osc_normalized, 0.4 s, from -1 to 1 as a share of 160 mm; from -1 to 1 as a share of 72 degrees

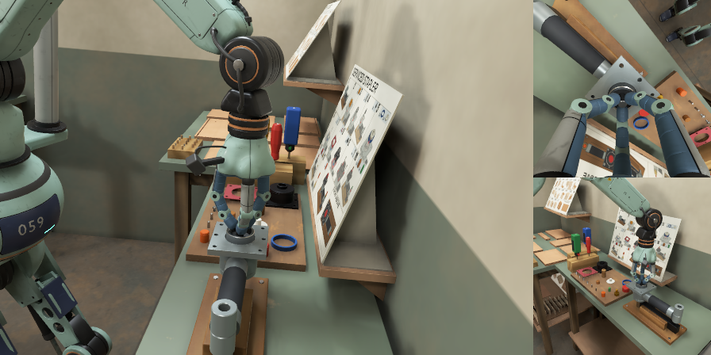R 539 -24 154, -1 -1 -100, -50 87 0, 9, tips 0 -12 147, 11 6 147, -11 7 147. Base. Camera 747 -571 466, -28 89 -37, 94 33 8

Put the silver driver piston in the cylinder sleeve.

[0.000, 0.000, 0.000, 0.000, 0.000, 0.000, 0.75, 0.000, -0.036, 0.002, 0.031, 0.013, 0.003, -0.031, 0.013, 0.003, 0.000, 0.000, 0.000]
